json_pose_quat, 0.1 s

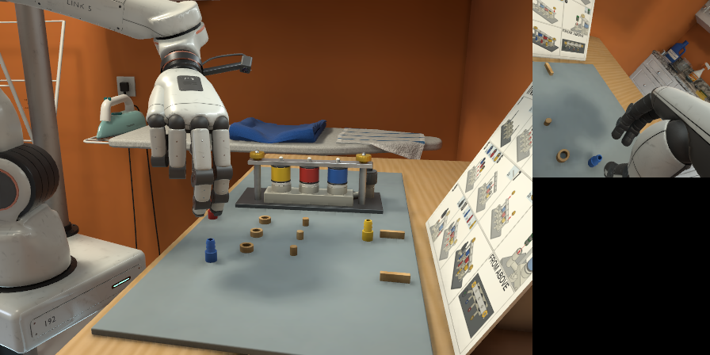R 449 44 107, 4 -10 -99, 72 -68 10, 38, tips 21 37 177, 34 95 178, 9 96 178, -14 57 94, -30 55 84. Base. Camera 872 -500 320, -49 83 -26, 86 50 -1
{"arm": {"position": [0.449, 0.044, 0.107], "rotation": [0.055, 0.918, 0.394, -0.004], "gripper": 0.038, "thumb": [0.021, 0.037, 0.177], "index": [0.034, 0.095, 0.178], "middle": [0.009, 0.096, 0.178], "ring": [-0.014, 0.057, 0.094], "little": [-0.030, 0.055, 0.084]}, "base": [0.000, 0.000, 0.000]}

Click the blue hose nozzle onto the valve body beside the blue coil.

{"arm": {"position": [0.447, 0.037, 0.105], "rotation": [0.062, 0.919, 0.391, -0.007], "thumb": [0.021, 0.036, 0.177], "index": [0.034, 0.096, 0.178]}, "base": [0.000, 0.000, -0.001]}
